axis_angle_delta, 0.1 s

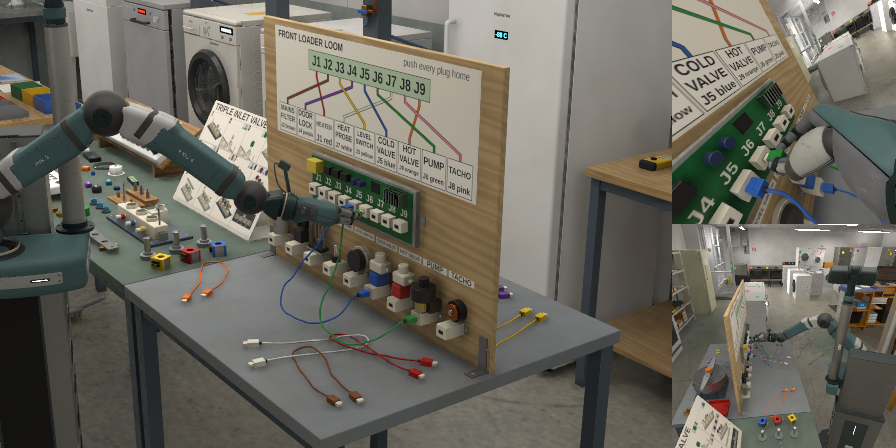R 150 797 257, -47 83 -30, 88 48 -6, 5, tips 15 31 124, 16 58 126, 6 45 63. Base. Camera 2279 348 995, -93 18 -33, 19 98 -1

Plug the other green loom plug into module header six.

position: -0.5 0.4 0.2; rotation: 0.88 0.46 -0.11 4.7; gripper: 0.0; thumb: 0.2 2.0 -0.7; index: 0.3 -2.0 -0.8; middle: 0.0 0.0 0.1
base: 0.0 0.0 0.0
